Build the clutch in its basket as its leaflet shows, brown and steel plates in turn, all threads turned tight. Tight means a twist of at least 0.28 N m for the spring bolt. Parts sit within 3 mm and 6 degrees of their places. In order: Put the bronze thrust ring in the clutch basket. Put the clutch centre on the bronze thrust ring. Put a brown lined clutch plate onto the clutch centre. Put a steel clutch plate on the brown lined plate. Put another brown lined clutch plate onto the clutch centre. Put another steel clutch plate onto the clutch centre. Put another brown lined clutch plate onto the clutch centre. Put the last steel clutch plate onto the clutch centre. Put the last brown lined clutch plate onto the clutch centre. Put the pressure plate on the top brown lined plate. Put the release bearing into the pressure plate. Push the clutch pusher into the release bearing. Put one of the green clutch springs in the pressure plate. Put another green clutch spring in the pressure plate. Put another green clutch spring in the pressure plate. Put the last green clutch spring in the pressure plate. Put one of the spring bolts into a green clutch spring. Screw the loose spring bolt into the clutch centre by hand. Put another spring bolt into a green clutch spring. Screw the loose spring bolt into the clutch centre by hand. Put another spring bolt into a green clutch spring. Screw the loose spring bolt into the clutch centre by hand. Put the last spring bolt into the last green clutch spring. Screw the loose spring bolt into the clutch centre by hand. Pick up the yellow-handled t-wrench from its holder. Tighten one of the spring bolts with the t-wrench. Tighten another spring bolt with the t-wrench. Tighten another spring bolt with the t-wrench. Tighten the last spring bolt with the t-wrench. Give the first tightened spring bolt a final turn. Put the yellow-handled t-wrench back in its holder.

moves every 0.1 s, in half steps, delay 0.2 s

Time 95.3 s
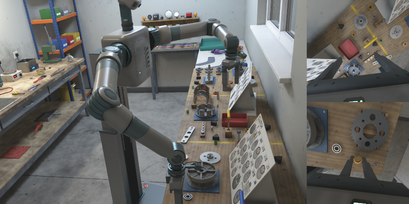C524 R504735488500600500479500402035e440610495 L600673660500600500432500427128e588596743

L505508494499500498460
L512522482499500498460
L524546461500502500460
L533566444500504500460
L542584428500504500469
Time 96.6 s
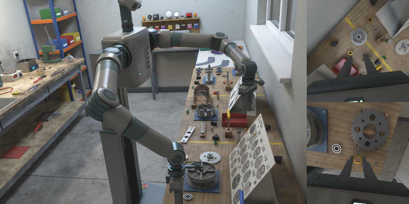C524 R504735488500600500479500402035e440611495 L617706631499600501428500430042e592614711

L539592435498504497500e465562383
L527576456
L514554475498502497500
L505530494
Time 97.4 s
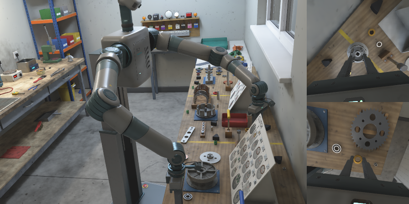C524 R504735488500600500479500402035e440611495 L626728616500600500426500433042e585630685

hold
L498506501
L498516504
L498530504
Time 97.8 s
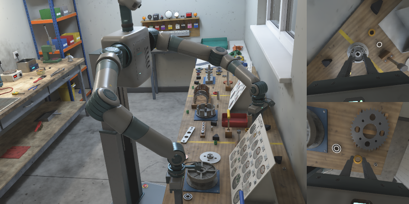C524 R504735488500600500479500402035e440611495 L627728616500600500426500433042e585630685

L498538504
L500544503
L500542503
L500536503
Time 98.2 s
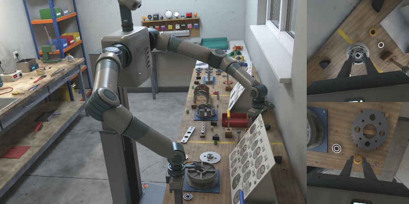C524 R504735488500600500479500402035e440611495 L627734616500600500426500433042e583633683

L498528504
L499516506
L498506504500500500500
hold
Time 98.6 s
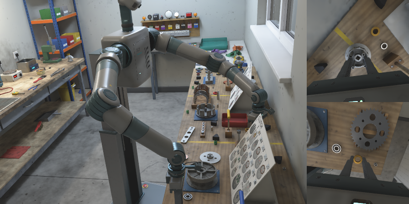C524 R504735488500600500479500402035e440611495 L627740616500600500426500433042e580638680

L497498502500500500476
hold
hold
hold
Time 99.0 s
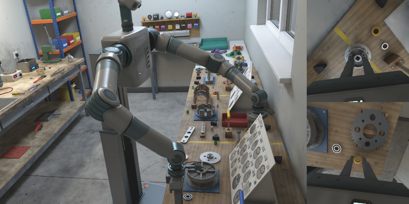C524 R504735488500600500479500402035e440611495 L627741616500600500426500433029e580639679

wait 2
L498496504
L498488504
L498476504
L500460503
L500448503
L500448503e515468504
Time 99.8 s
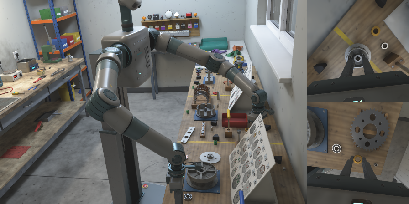C524 R504735488500600500479500402035e440611495 L627740616500600500426500433029e580638680

L497456502
L497472502
hold
L498494504
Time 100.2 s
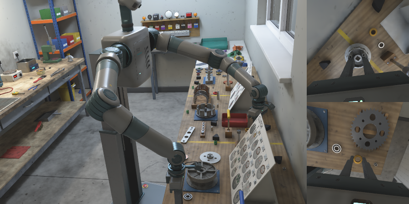C524 R504735488500600500479500402035e440611495 L627732616500600500426500433029e583633683

hold
hold
R504486512 L497482502500502500500
R509474523500502500500 L497464502
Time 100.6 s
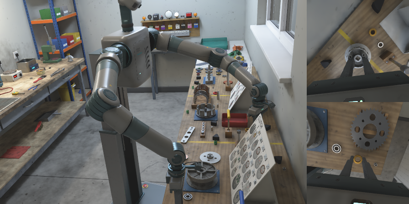C524 R504735488500600500479500402035e440611495 L627731616500600500426500433029e584632684

R520450545 L497430502500504500500
R529430561500504500500 L494404505500506500500
R538412576498506501500 L485382511500508500500
R540406582500506500500 L472374515500508500500e526426543
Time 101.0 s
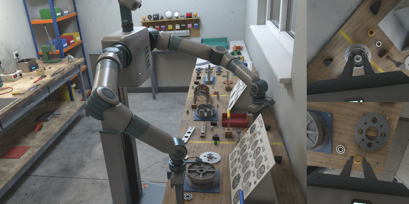C524 R506730492500600500479500402035e439609495 L627724616500600500425500434029e585629685

R542404586500506500500e526466498 L453378524501508502500e523426552
R541404584501506502500 L436388531500510503500e521432559
R542402583501506502500 L416408541500510503500e516444567
R541404584501506502500 L401426547501512502500
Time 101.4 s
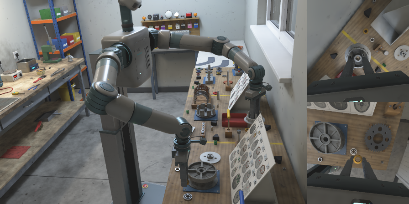C524 R513714506500600500475500403035e440604494 L622704618501600500422501438029e590616694

R540406582500506500500 L387450552501512502500
R537412579500506500500 L379466555501510502500
R529432561500506500500 L377482559500510503500
R522452544 L376490557500510503500e499496550
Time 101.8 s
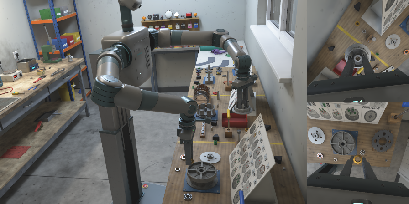C524 R520698520500600500471500404035e445598494 L605692626501600500418501443029e592607707

R509474523 L381496557501510502500e499496543
L387498552501508502500e498500531
R498496504 L409500541501506502500e498506521
L435500527e499504513
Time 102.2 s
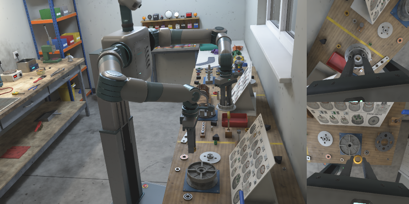C524 R524690527499600500469500405035e450595495 L584690635501600500415501448029e592606718

L465500516
hold
hold
hold
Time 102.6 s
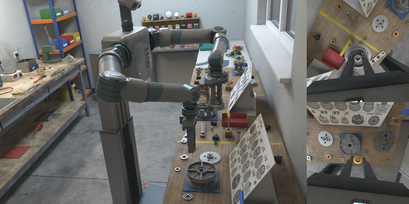C524 R524690527499600500469500405035e451595495 L574690639500600500414500450029e592606721

L498496504500502500500
hold
hold
hold
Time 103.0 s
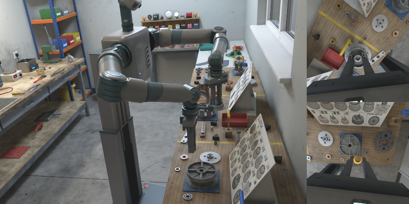C524 R524690527499600500469500405035e451595495 L574690639500600500413500450029e592606721

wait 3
R498498504
hold
hold
B500503501
B499511504
B497523509
B495535514
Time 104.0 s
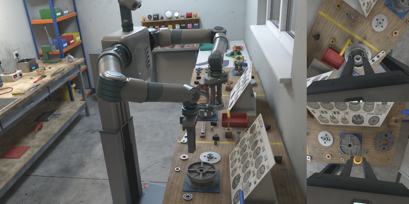C524 R524690528500600500469500405035e451595495 L574690640500600500413500450029e592606721

B494546519
R502492513 B493555522
L499498506 B492562525
B492566526
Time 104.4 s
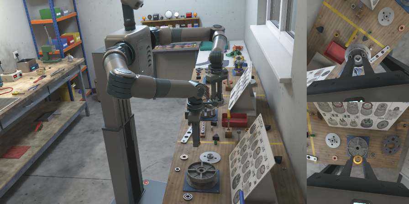C524 R533691543500600500473500404035e461594508 L578690657500600501415501447029e593606740

B491567527
B491567527
B491564527
B493559524
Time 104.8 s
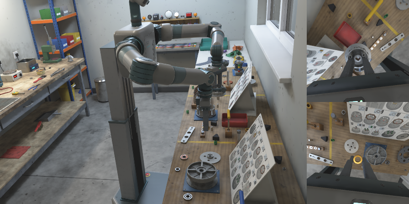C524 R549690576499600500480500402035e480595536 L586690693500600500419500441029e595606776

B493552521
B495543517
B496532513
B498519508
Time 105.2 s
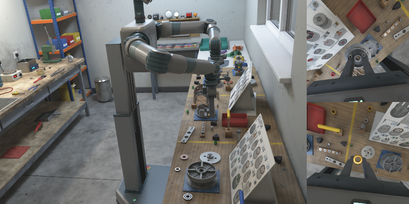C524 R562690609499600499487499401035e495595563 L590690728500600500424500436029e593606810

B499508504
hold
hold
hold
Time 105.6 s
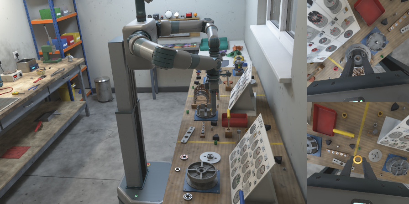C524 R566690621499600499490499401035e501595573 L591690741500600500425500433029e592606823

hold
hold
hold
hold
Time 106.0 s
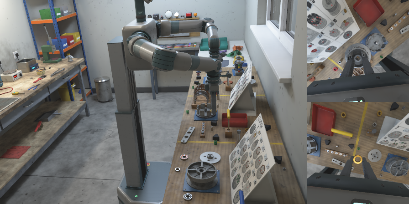C524 R566690619499600500490500401035e501595573 L591690739500600500425500434029e592606823

hold
R497500502 L498498501
R499502516 L499502508500502500500
R500506534500498500500 L501512519500504500500
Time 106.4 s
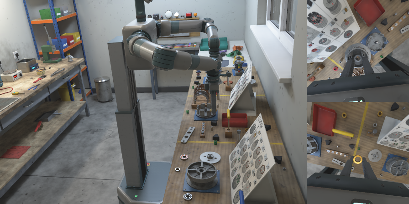C524 R566690620499600500490500401035e501595573 L591690740500600500425500433029e592606823

R502516568500496500500 L505526538499510498500
R503526596500494500500 L509540553499514498500
R507534619499494498500e595518543 L510546562497516500500
R506538629500494500500e603522551 L510548562498516501500
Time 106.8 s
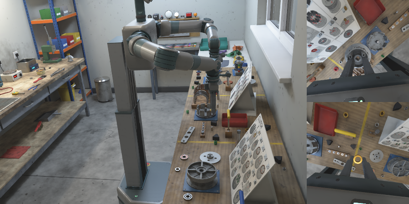C524 R566692625499600500491500400035e504595574 L592692742500600500424500435029e591607826

R505538630502494499500e605524560 L509538550500512500500e485516531
R502540629502494499500 L506526535500508500500
R504538628502494499500 L503510518
R505540630502494499500
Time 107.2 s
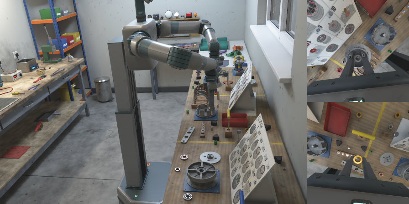C524 R567698646499600499494499400035e521599583 L594701752500600499418500443029e587612835

R505540630502494499500e599538589 L497498502
R505540630502492499500
R506538629
R505538630502494499500
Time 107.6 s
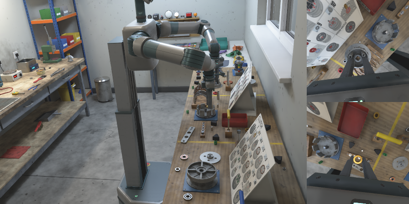C524 R568707671500600500498500400035e543607600 L594703754500600499417500444029e586611836

R504538628502494499500e572548606
R502540626502492499500e566544612
R505542620
R504544611500494500500
